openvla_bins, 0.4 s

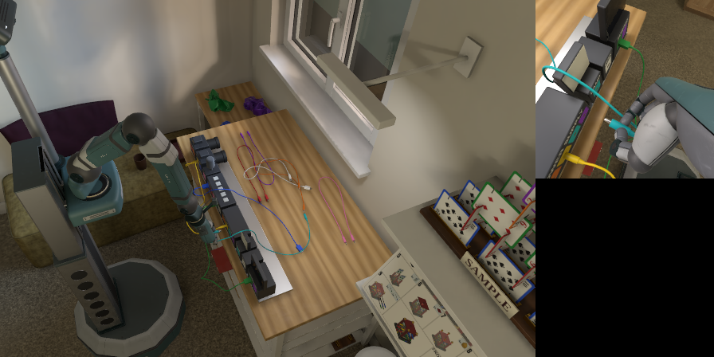R -215 223 1705, 17 13 98, 24 96 -17, 0, tips 18 34 107, 19 53 108, 6 45 63. Base. Camera 2351, 4 -66 -75

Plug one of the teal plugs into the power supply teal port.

108 147 178 130 115 126 0 128 128 128 128 128 128 128 128 128 128 128 128
